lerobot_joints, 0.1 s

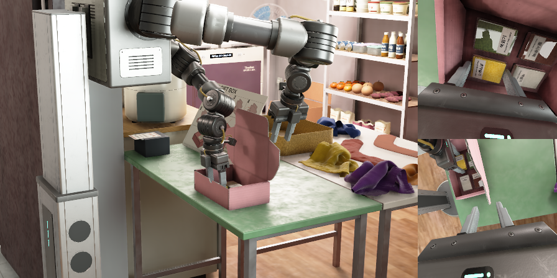R joints 79 32 -97 97 -60 -1 -116, 517 -136 230, -1 36 -93, 100 -3 -2, 39. L joints 61 9 -112 85 -59 -31 -16, 416 82 28, 9 1 -100, 0 -100 -1, 71. Torso joints 890. Base. Camera -597 -1702 707, 47 85 -24, 88 -48 0
{"right_j1.pos": 79.2, "right_j2.pos": 31.8, "right_j3.pos": -96.9, "right_j4.pos": 96.6, "right_j5.pos": -60.0, "right_j6.pos": -0.7, "right_j7.pos": -115.6, "right_grip.pos": 36, "left_j1.pos": 61.3, "left_j2.pos": 9.1, "left_j3.pos": -112.5, "left_j4.pos": 84.7, "left_j5.pos": -59.0, "left_j6.pos": -30.8, "left_j7.pos": -16.0, "left_grip.pos": 65, "t1.pos": 889.8, "forward.pos": 0.0, "left.pos": 0.0, "turn_left.pos": 0.0}

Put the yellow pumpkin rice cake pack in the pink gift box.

{"right_j1.pos": 79.2, "right_j2.pos": 31.8, "right_j3.pos": -96.9, "right_j4.pos": 96.5, "right_j5.pos": -60.0, "right_j6.pos": -0.6, "right_j7.pos": -115.7, "right_grip.pos": 36, "left_j1.pos": 60.7, "left_j2.pos": 9.2, "left_j3.pos": -112.6, "left_j4.pos": 83.6, "left_j5.pos": -57.7, "left_j6.pos": -30.3, "left_j7.pos": -17.4, "left_grip.pos": 78, "t1.pos": 889.8, "forward.pos": -0.2, "left.pos": 0.0, "turn_left.pos": 0.0}
